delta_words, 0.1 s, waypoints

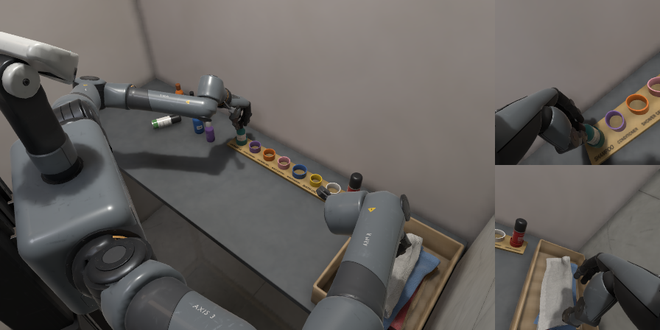R 246 726 435, 0 100 -2, 93 1 36, 58, tips 17 9 124, 27 84 125, 6 84 125, -16 84 121. L -58 832 998, -1 100 0, -67 -1 -74, 15, tips 17 -30 124, 25 -61 124, 6 -62 124, -13 -56 121. Base. Camera 933, -3 72 69, 100 4 0

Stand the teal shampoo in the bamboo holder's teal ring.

R right 1 down 1 away 1 open 1t500501500i500500500m500500500r500500500 L right 0 tipaway 0 open 17t500511500i501488500m500488500r499484500 B500500500
